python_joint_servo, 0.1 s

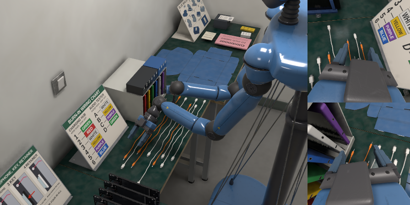R joints -24 18 82 -50 -93 79, 587 -177 101, 37 -67 -64, -87 -49 0, 87. L joints -11 18 82 -49 -88 75, 600 289 101, 28 71 -64, 93 -37 0, 63. Torso joints 677. Base. Camera -48 1467 1395, 33 -71 -62, -91 -41 -1
right.servo_j([-0.417, 0.307, 1.438, -0.869, -1.615, 1.378])
right.gripper.move(0.087)
left.servo_j([-0.185, 0.307, 1.436, -0.854, -1.536, 1.315])
left.gripper.move(0.063)
torso.move(0.677)
base.move(0.000, 0.000, 0.000)

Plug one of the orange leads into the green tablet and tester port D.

right.servo_j([-0.408, 0.415, 1.227, -0.874, -1.635, 1.529])
right.gripper.move(0.047)
left.servo_j([-0.154, 0.442, 1.183, -0.872, -1.548, 1.481])
left.gripper.move(0.023)
